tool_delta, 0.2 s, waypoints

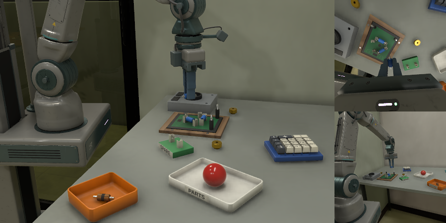R 51 285 943, 1 100 -1, 28 -1 -96, 12. Camera 396, -1 33 94, 100 3 0

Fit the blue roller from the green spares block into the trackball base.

R522460509500500500497
